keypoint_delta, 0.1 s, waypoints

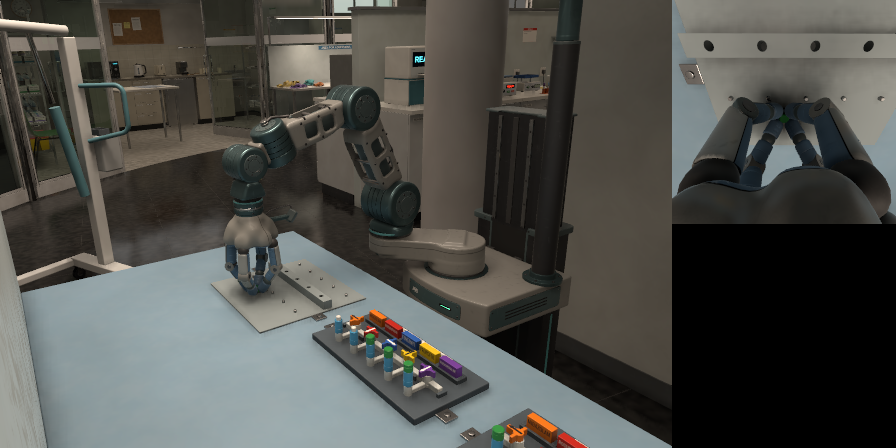R -185 480 1031, 0 100 0, -22 0 -98, 11, tips 0 -15 158, 15 0 158, 0 15 158, -15 0 158. Base. Camera 502, -1 32 95, 100 3 0

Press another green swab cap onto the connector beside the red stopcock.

R500501500497500489502500511t500518489i472500482m500472482r528500482 B500500500
